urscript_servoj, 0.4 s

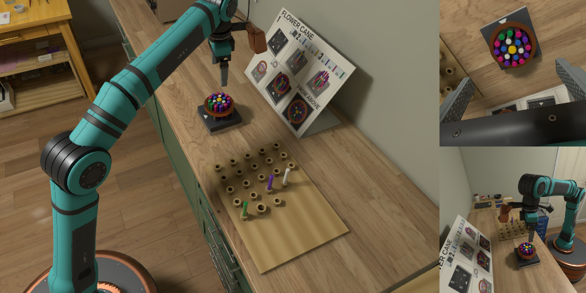R joints -38 17 60 0 102 38, 647 462 222, 0 0 -100, 0 100 0, 110. Camera 444 -363 861, 15 62 -77, 97 -24 0
servoj([-0.6679, 0.2965, 1.0521, -0.0023, 1.7885, 0.6655])
rq_move(0)

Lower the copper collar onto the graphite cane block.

halt
